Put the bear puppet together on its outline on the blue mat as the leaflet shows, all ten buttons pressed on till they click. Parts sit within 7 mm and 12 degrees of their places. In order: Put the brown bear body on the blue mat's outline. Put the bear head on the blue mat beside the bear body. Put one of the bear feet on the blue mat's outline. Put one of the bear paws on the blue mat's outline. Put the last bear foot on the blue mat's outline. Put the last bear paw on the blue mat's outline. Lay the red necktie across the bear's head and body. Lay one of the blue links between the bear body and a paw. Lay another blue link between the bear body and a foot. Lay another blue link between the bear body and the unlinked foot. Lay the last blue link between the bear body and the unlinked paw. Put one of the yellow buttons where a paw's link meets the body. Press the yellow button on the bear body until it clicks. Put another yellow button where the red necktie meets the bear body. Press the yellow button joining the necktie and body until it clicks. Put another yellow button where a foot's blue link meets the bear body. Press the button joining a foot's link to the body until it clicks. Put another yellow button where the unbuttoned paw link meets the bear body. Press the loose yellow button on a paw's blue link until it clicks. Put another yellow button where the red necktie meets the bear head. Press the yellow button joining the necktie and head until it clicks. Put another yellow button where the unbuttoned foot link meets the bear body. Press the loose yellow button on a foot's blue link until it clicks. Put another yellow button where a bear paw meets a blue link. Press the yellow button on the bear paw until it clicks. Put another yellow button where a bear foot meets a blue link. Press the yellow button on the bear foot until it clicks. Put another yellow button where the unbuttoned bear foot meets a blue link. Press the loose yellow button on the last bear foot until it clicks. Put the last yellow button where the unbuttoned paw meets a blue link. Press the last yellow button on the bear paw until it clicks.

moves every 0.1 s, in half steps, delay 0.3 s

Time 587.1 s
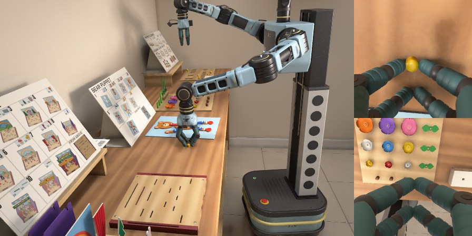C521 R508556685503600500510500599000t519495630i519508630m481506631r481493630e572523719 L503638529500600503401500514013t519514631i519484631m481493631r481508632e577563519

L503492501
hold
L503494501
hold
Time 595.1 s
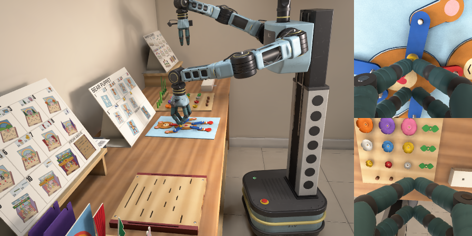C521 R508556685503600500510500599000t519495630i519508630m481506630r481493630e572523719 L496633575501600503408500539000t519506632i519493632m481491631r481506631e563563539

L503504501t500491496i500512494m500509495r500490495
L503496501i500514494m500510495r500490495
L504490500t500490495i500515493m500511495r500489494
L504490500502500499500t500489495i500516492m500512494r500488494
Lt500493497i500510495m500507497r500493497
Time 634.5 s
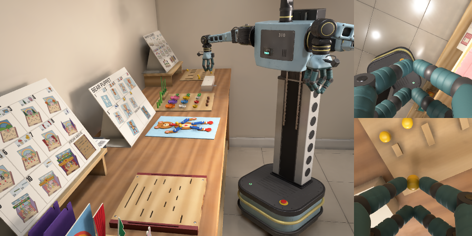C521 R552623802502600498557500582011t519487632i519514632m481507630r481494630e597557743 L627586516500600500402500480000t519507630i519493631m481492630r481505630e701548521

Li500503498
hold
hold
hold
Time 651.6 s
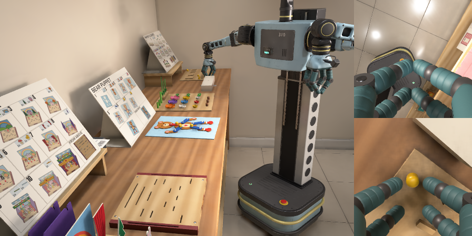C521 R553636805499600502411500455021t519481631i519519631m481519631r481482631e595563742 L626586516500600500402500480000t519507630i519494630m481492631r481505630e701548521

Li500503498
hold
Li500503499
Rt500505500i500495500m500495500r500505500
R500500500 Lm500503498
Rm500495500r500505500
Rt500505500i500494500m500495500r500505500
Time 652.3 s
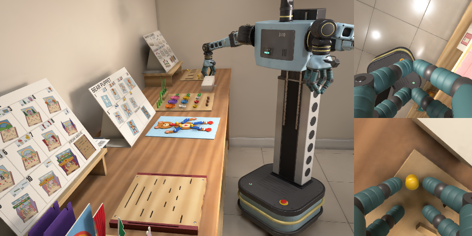C521 R552637805499600502411500455021t519481631i519518631m481519631r481482631e594563742 L627586516500600500402500480000t519506630i519493630m481492631r481505630e701548521

Rt500505500i500494500m500495500r500505500 Lr500497499
Rt500505500i500494499m500495500r500505500
Rt500499500i500498499m500495500r500505500
Rm500495500r500505500
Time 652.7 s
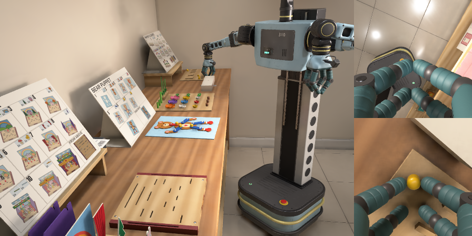C521 R552637805499600502411500455014t519486631i519516632m481514631r481487631e594563742 L626586516500600500402500480000t519506630i519493630m481492630r481505630e701548521

Rm500495500r500504500
Rt500505499i500493498m500497499r500503499
R503500501t500507498i500491497m500496497r500505497
R503498501
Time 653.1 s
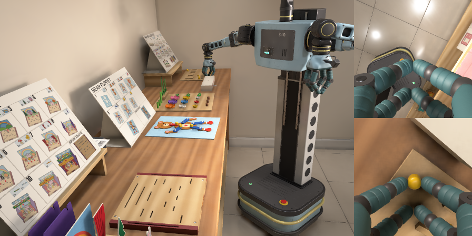C521 R552637805499600502411500455014t519487632i519516632m481508631r481493631e594563742 L626586516500600500402500480000t519506630i519493630m481492630r481505630e701548521

R503490501i500490497m500496497
R500480500i500491497
R500472500
R502468499t500504499i500492498m500496499r500503499
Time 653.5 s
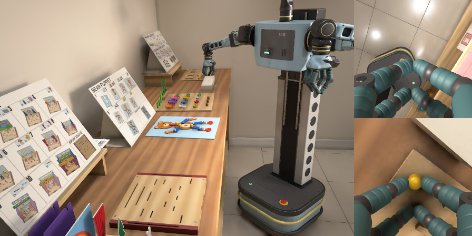C521 R552637805499600502411500455011t519489631i519516632m481507631r481494631e594563742 L626586516500600500402500480000t519506630i519493630m481492630r481505630e701548521

R502474499
hold
R500492500
hold
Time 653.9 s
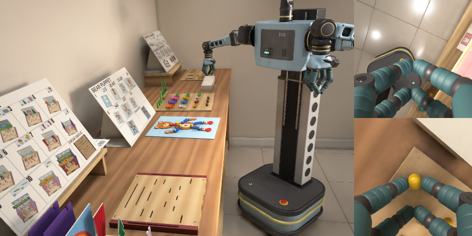C521 R552633805499600502411500455011t519489631i519516632m481507630r481494630e595561742 L626586516500600500402500480000t519506630i519493630m481492630r481505630e701548521

hold
hold
R500486496
R498474489
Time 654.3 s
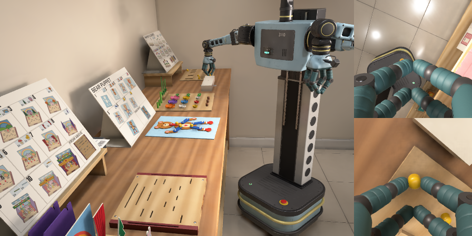C521 R552631805499600502411500455011t519488632i519515632m481507631r481494631e596560742 L626586516500600500402500480000t519506630i519493630m481492630r481505630e701548521

R492460472
R482456450500496500500e548480497 Lr500496498
R466462410500484500500e559482495 Li500504498
R453474376500468500500
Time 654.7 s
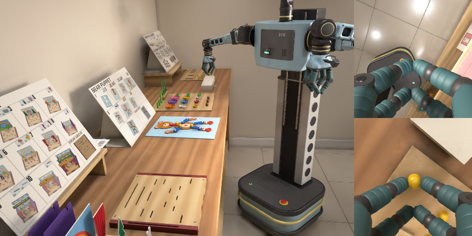C521 R552629804499600502411500455011t519488632i519515632m481507631r481494631e597559742 L626586516500600500402500480000t519506630i519493630m481492630r481505630e701548521

R446486349498454501500 Lm500504499
R443494337498444501500 Li500504499
R442496333497440499500e526490495
R443498330497436499500t500505498i500491497m500496498r500504498e511498498 Lr500497499
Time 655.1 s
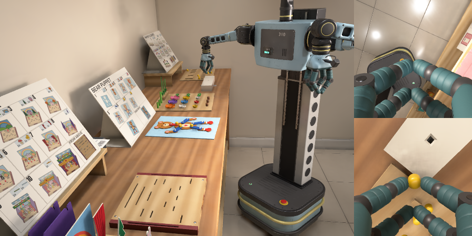C521 R546623790499600503416501446011t519488632i519515632m481507631r481494631e605556742 L627586516500600500402500480000t519507630i519494630m481492630r481505630e701548521

R444498332496436500500
R444496332496436500500
R446498330496436500500e462498508
R447498329497436499500e449502509
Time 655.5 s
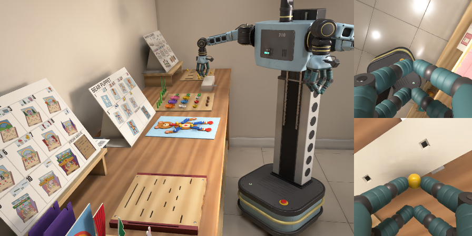C521 R537623764498600503438501422011t519488632i519515632m481507630r481494631e611554741 L626586516500600500402500480000t519507630i519494631m481492630r481505630e701548521

R450498330497436499500e437502510
R450496330497436499500e423500509
R452498329497436499500e409500506
R453498328498434501500e392506498 Li500503498
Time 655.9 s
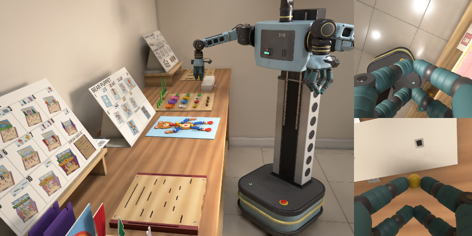C521 R529622737497600502468501405011t519488631i519515632m481507630r481494630e606553742 L626586516500600500402500480000t519507630i519494631m481492630r481505631e701548521

R456498328498434501500e379504490
R456498328498436501500e367504478
R456498328497436499500
R458498327497436499500
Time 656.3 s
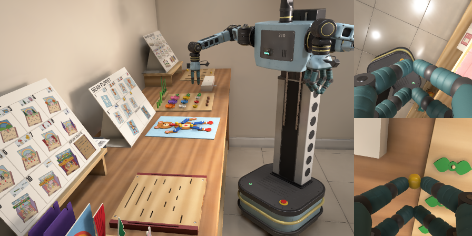C521 R521622709497600501503501400011t519488631i519515632m481507630r481494630e592553743 L626586516500600500402500480000t519507630i519494631m481492630r481505631e700549521

R461500328498436501500
R462500327497436502500
R464500326497436502500
R465502327498436501500
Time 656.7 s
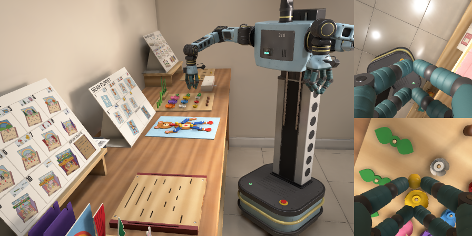C521 R514622682498600500538500407011t519488631i519515632m481507630r481494630e570553738 L626586516500600500402500480000t519507630i519493630m481492630r481505631e701548521

R467502326498436501500e378490374
R466502325498436501500e394490361
R467502324497436502500e409490351
R470502324497436502500
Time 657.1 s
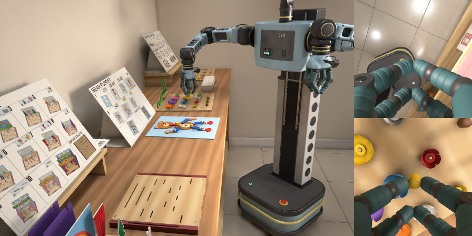C521 R508623655499600499567500426011t519488631i519515632m481507630r481494630e547552724 L626586516500600500402500480000t519506630i519493630m481492630r481505631e701548521

R472504323497436502500
R473504325497436502500
R473508325497438502500
R475508328497442502500
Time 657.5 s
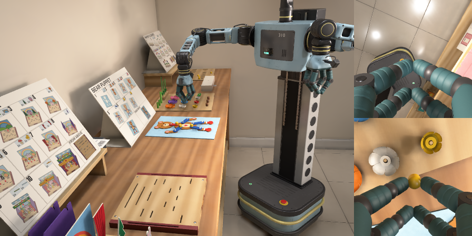C521 R503623627500600498589499454011t519488631i519515632m481507630r481494630e531550701 L626586515500600500402500480000t519507630i519493630m481492630r481505631e701548521

R479510342498458504500
R485510362498474504500
R490512395498486504500
R493510426
